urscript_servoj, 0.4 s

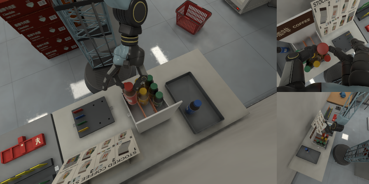R joints -2 47 30 124 73 -45 52, 652 182 360, 49 -22 -85, -36 -93 3, 32, tips 0 -29 175, 30 95 176, 0 26 177, -30 100 175. Torso joints 814. Base. Camera 913 184 902, -38 5 -93, 24 97 -4
servoj([-0.0372, 0.8280, 0.5268, 2.1688, 1.2672, -0.7911, 0.9089])
rq_move(202)
set_thumb([0.000, -0.029, 0.175])
set_index([0.030, 0.095, 0.176])
set_middle([0.000, 0.026, 0.177])
set_ring([-0.030, 0.100, 0.175])
set_torso([0.814])
set_base([0.000, 0.000, 0.0000])

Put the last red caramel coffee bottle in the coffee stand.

servoj([-0.0642, 0.9248, 0.5013, 2.1295, 1.2264, -0.8329, 1.0017])
rq_move(227)
set_thumb([0.000, -0.009, 0.168])
set_middle([0.000, -0.003, 0.166])
